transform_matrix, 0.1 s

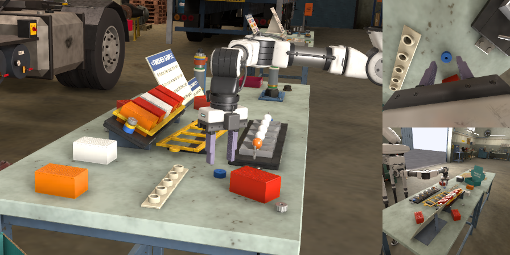R 635 408 49, 0 1 -100, -72 -70 0, 48. Base. Camera 464 1582 427, 20 -95 -25, -98 -21 4
matrix: 0.699 -0.715 0.000 0.635 -0.715 -0.699 0.006 0.408 -0.005 -0.004 -1.000 0.049; gripper: 0.048
base: 0.000 0.000 0.000

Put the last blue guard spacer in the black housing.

matrix: 0.699 -0.715 -0.001 0.635 -0.715 -0.699 0.006 0.408 -0.005 -0.004 -1.000 0.036
